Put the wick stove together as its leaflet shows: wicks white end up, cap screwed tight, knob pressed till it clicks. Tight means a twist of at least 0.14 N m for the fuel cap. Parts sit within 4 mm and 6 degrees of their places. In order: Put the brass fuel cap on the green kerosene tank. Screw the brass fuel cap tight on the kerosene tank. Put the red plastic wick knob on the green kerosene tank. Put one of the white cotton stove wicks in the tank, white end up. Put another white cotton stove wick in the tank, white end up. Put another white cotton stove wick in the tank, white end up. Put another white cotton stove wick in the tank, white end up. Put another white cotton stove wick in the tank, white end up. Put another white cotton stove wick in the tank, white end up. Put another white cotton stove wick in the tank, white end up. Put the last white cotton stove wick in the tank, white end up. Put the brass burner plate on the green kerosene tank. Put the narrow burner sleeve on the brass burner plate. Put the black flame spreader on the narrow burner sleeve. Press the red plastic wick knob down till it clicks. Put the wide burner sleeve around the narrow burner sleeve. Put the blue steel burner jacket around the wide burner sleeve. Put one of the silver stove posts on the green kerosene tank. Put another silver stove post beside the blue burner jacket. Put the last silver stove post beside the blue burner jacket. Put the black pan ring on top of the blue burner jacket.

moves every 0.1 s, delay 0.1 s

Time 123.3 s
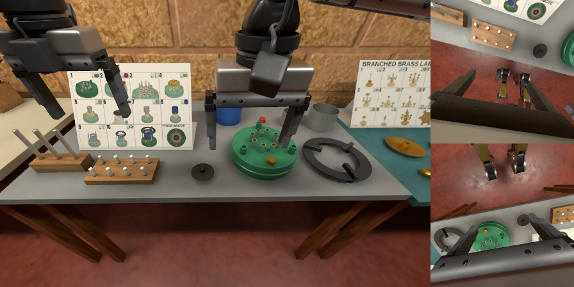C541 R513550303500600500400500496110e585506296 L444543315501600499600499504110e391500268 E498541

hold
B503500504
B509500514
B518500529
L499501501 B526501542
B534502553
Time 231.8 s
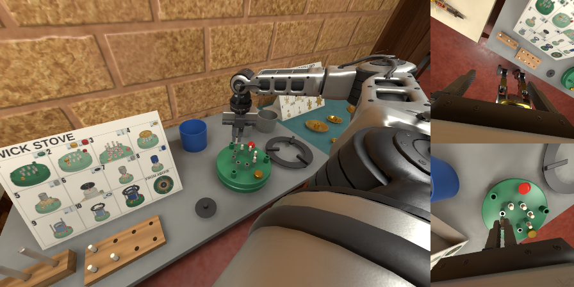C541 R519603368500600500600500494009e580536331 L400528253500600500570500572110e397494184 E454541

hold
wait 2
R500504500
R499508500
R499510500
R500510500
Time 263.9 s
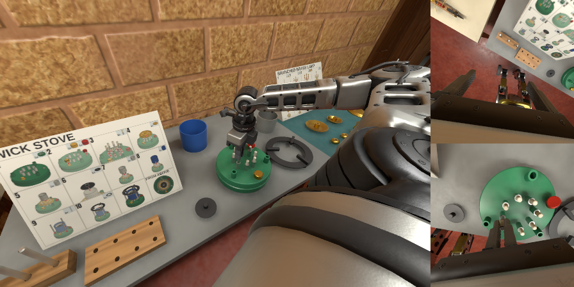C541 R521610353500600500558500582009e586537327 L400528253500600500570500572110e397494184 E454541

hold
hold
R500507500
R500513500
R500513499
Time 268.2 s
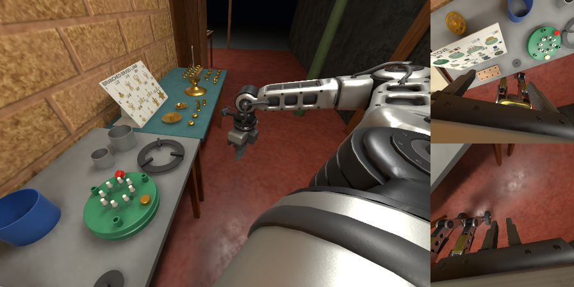C541 R521609353500600500558500582019e588537325 L400528254500600500570500572110e396494187 E454541

B506500447
R500500500 B505500454
R499500500 B504500462
L500500499 B503499470
B502500478
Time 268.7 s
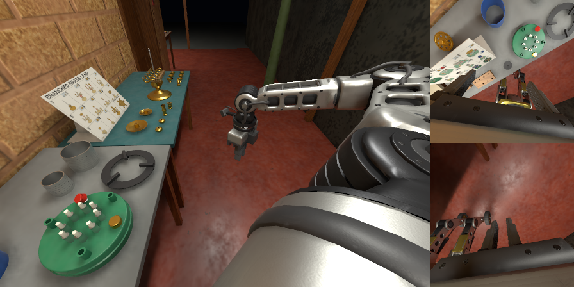C541 R521609353500600500558500582019e586537326 L400528254500600500570500572110e397494185 E454541

L500500499 B501500486
R499500500
L499500499
hold
hold
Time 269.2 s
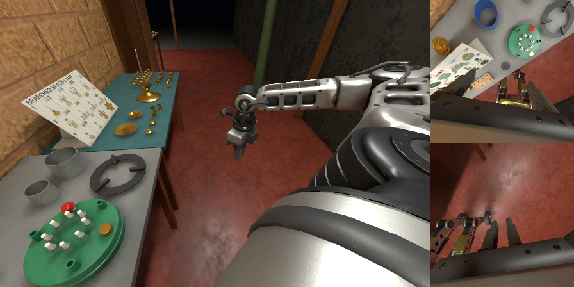C541 R521609353500600500558500582019e586537327 L400528253500600500570500572110e397494184 E454541

hold
E507500
E526502
E555504
E587506
E616507
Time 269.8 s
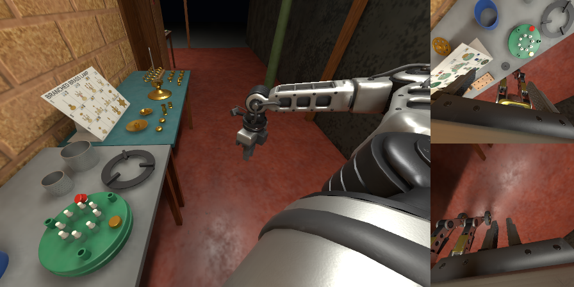C542 R538609348500600500569500572019e599537314 L404528267500600500579500561110e392494199 E462542

E638509
E650510
E652510
E643509
E625508
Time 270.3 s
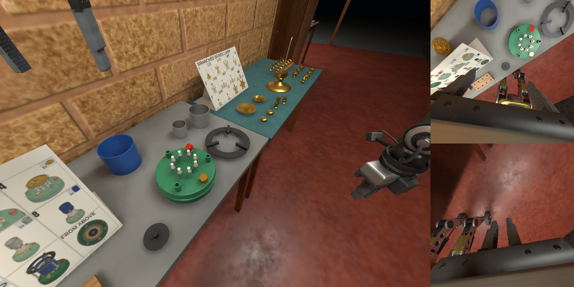C545 R610608289500600500600500504019e630536222 L457527323500600500599500489110e401493283 E506545

E598506
E565504
hold
hold
hold
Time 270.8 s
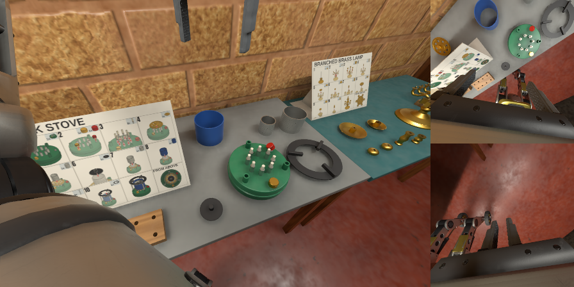C546 R625607238500600500593500463019e615535169 L500526332500600500586500449110e432493319 E531546

hold
hold
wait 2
L487499507500500500460
L473500514500500500460
L463509518499500500460
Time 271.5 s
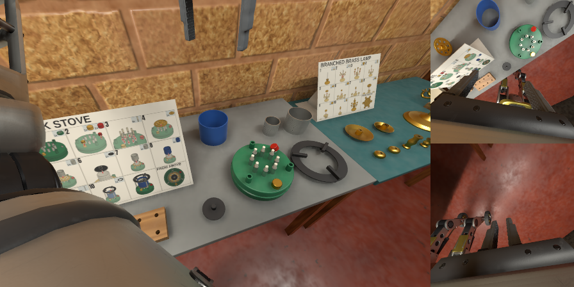C546 R625607236500600500592500461019e613535167 L496526335500600500585499448070e429495320 E532546

L459519520499500500478
L459525521e468523496
L459526521500500501500
L459526521500500501500
L460527522
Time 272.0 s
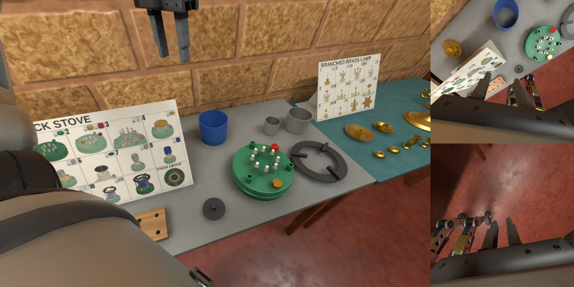C546 R625607236500600500592500461019e614535167 L473539347500600499585499448048e412509318 E532546

L460527522499500501500
L460528522
L460528522
L461528522500500501500
L461528521499499501500
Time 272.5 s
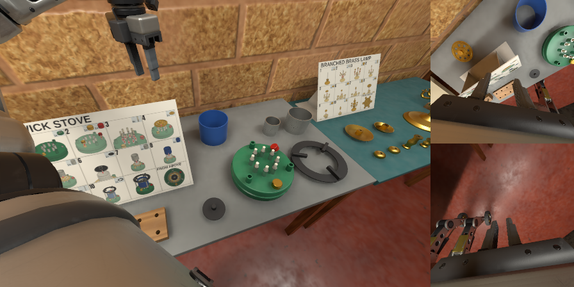C546 R625607236500600500592500461019e614535167 L451555359499600497585499448048e402522313 E532546

L461529520
L460530519500500501500
L460531517500500501500
L461531515
L461532513500500501500
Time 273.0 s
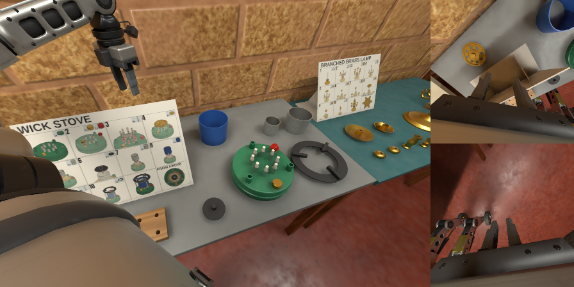C546 R625607236500600500592500461019e614535167 L431570368499600496586499448048e397528309 E532546

L461533511499500501500
L460534510
L461534509
L462535508
L464537507500500501500
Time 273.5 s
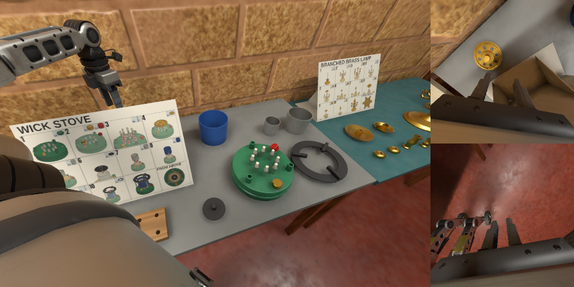C546 R625607236500600500592500461019e614535167 L407591374498600495586499449048e394533306 E532546

L467537507
L476533505
L486525503
L494513501
L498504501
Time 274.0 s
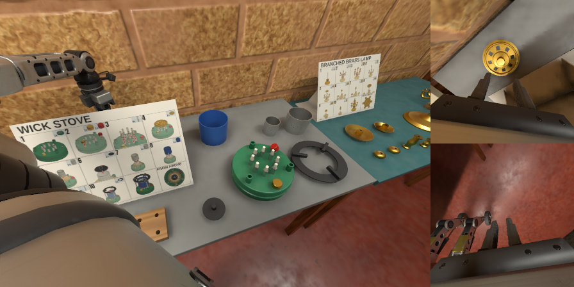C546 R625607236500600500592500461019e614535167 L395606376497600495586500449048e397534309 E532546

hold
hold
L501500500
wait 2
Re500500499 Le501495501
hold
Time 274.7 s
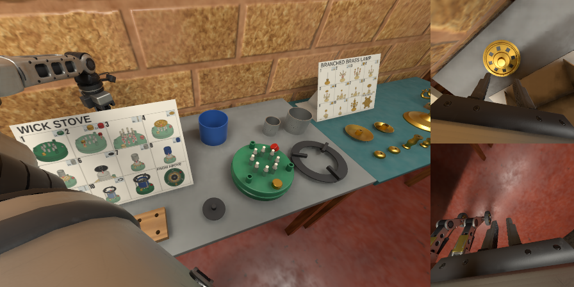C546 R625607236500600500592500461019e614535167 L395606377497600495586500449048e397534310 E532546

hold
hold
hold
L499512501
L499524502
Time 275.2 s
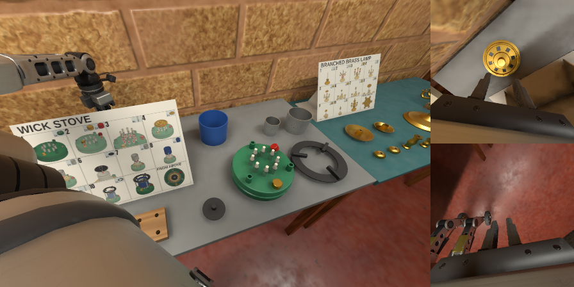C546 R625607236500600500592500461019e614535167 L395608377497600495586500449048e398533311 E532546

Re500500499 L500529502e509507510
L500528502e510510509
L499528502e511513510
L500527503e511513510
L500524501
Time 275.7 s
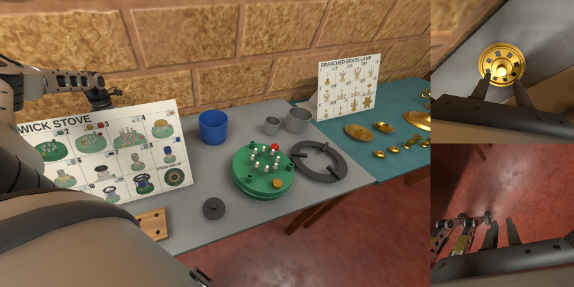C546 R625607236500600500592500461019e613535167 L395623378497600494586500449048e402536315 E532546

L500519501
L500517500
L500516500500500500500
L500511500
L500505500
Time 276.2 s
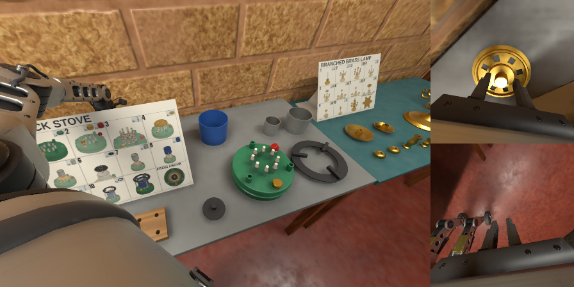C546 R625607236500600500592500461019e614535167 L395633378497600495586500449048e408543319 E532546

hold
L500500500
L500500500500500500470
hold
hold
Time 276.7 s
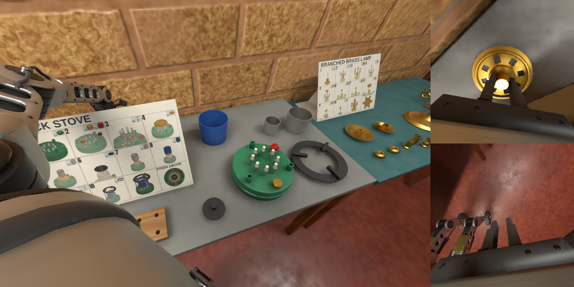C546 R625607236500600500592500461019e614535167 L395634378497600495586500449027e408543319 E532546

hold
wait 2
L500487500
L499473500
L499465500
L500463500
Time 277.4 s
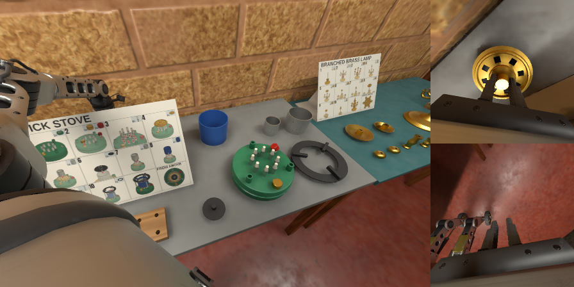C546 R625607236500600500592500461019e614535167 L395624378497600495586500449027e403538316 E532546

L500463500
L500463500
L502457500
L504451499
L508448498
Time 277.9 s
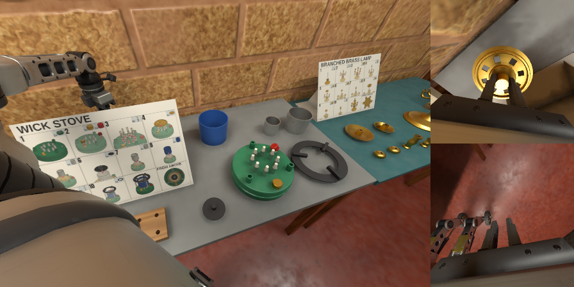C546 R625607236500600500592500461019e614535167 L395601378497600495586500449027e397534309 E532546

L512448498
L518449497
L524451495
L531456494
L538461493
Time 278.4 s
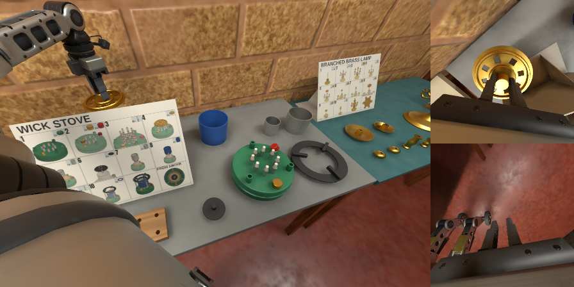C546 R625607236500600500592500461019e614535167 L404576376497600495586500449027e396531308 E532546

L544467491e507490506
L547473490e507489506
L549479490
L551484489
L553487488
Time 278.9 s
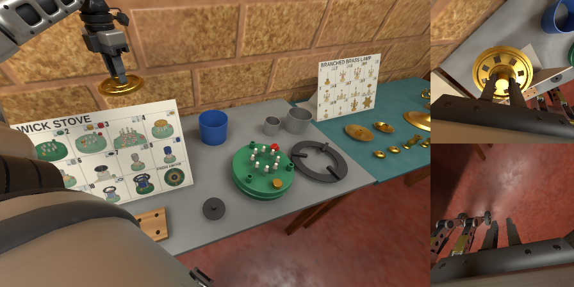C546 R625607236500600500592500461019e614535167 L432560370497600495586500448027e400526313 E532546

L553489487
L553493486
L553495486500501499500e519486513
L553498485
L553501484
